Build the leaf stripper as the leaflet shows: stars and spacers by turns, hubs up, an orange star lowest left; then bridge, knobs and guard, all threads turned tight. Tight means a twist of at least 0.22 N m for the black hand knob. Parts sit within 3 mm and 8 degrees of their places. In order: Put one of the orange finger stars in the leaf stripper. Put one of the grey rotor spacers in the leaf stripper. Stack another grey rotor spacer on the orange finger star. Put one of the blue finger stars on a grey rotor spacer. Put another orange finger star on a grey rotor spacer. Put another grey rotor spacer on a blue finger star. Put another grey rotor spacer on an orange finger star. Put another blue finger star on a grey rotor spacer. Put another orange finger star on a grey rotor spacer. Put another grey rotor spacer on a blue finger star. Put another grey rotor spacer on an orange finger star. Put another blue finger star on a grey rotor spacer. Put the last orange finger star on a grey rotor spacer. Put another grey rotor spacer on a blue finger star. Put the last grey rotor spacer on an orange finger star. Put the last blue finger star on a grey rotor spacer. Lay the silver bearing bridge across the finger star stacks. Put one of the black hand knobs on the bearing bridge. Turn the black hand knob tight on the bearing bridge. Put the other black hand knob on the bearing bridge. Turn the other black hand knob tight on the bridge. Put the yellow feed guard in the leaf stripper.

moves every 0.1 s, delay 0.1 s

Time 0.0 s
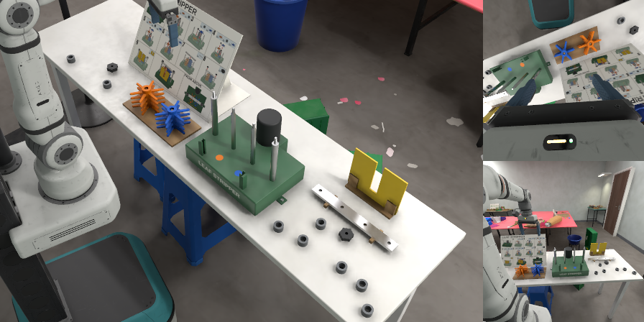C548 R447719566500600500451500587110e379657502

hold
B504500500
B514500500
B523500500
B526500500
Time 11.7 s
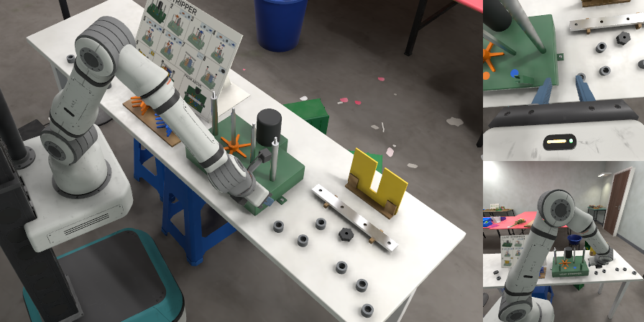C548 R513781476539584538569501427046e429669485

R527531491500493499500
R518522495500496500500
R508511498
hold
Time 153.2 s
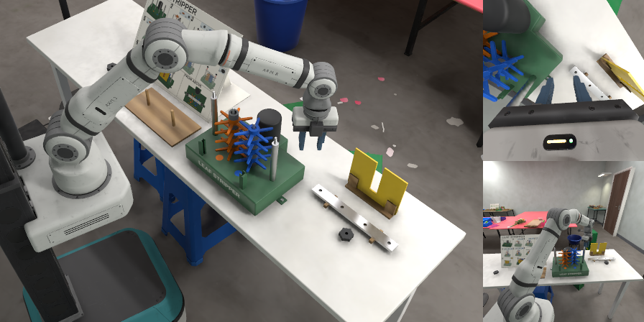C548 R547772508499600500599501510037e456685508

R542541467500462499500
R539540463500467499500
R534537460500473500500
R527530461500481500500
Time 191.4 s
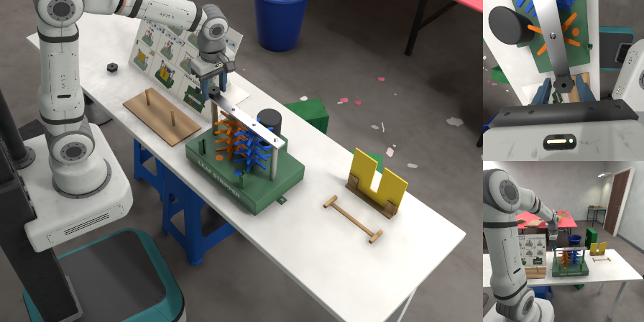C548 R480754545500600500426500432047e401658512

R500499500500473500478
R500500500500487500500
hold
R500500500
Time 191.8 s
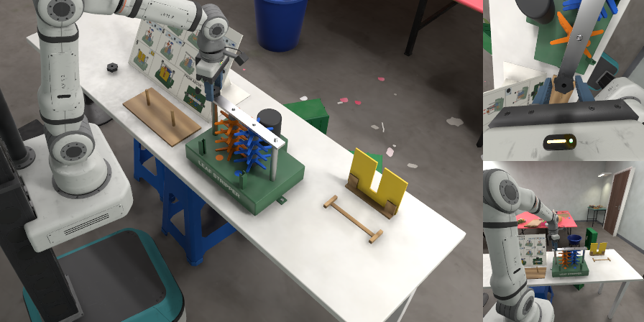C548 R480754545500600500462500408040e401658512

hold
hold
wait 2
R500500500500515500500
R500500500500531500500
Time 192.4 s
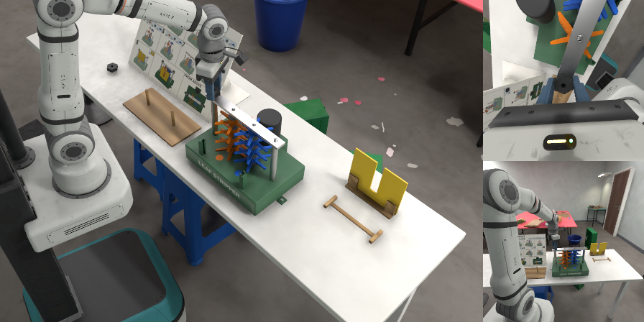C548 R479754545500600500461500408035e401658512

R500500500500546500500
R501500501500555499500
R501500501500560499500
R501500501500561499500
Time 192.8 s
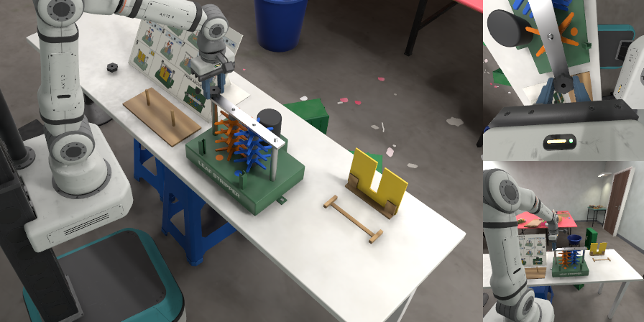C548 R479754545500600500417500444035e401658512

R501500501500561499500
R501500501500560499500
R501500501500560499500
R501500501500561500500
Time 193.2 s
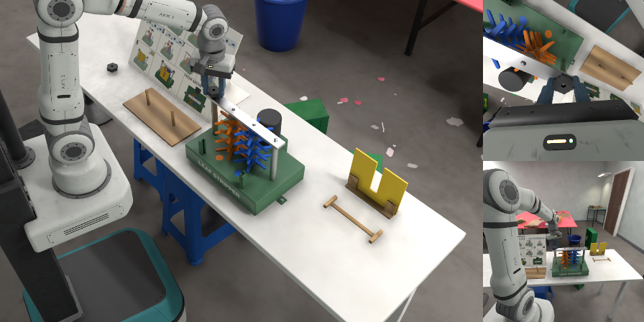C548 R479754545500600500407500536035e401658512

R501500501500561500500
R501500501500561500500
R501500500500561500500
R501500500500561500500
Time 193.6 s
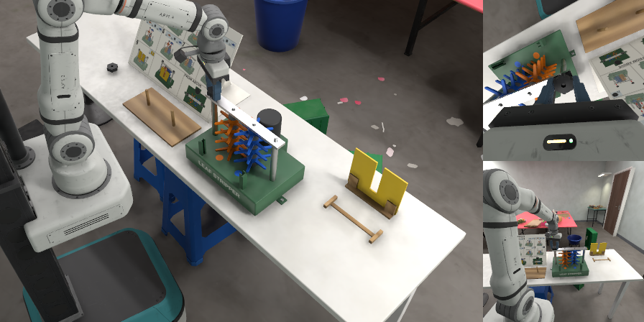C548 R479754545500600500468500595035e401658512

R501500500500561500500
R501500500500561500500
R501500500500561500500
R501500500500561500500
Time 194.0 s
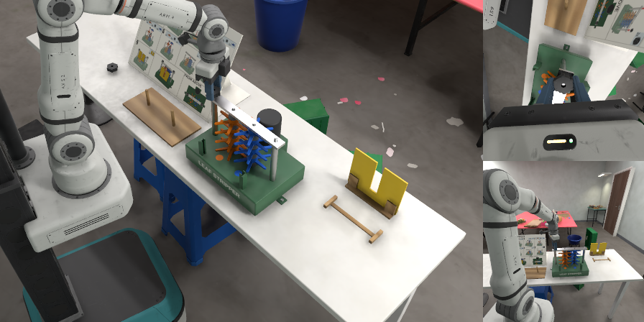C548 R479754545500600500551500586035e401658512

R501500500500561500500
R501500500500561500500
R501500500500561500500
R501500500500561500500
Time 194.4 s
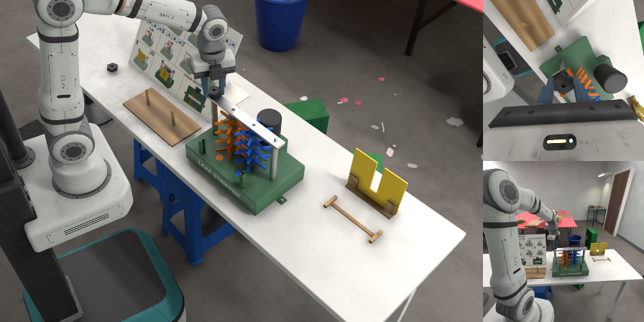C548 R479754545500600501599500517035e401658512

R501500500500560500500
R501500500500558500500
R501500500500549500500
R501500500500536500500
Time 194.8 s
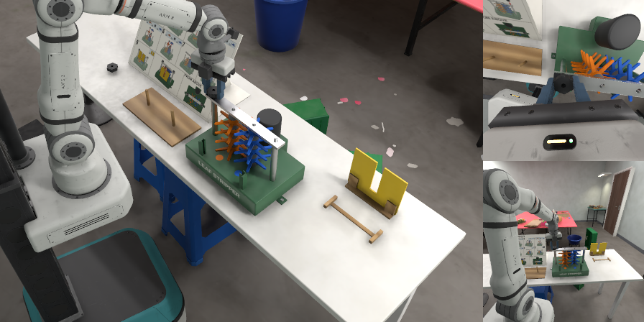C548 R479754545500600501579500438035e401658512

R500500500500520500500
hold
hold
hold
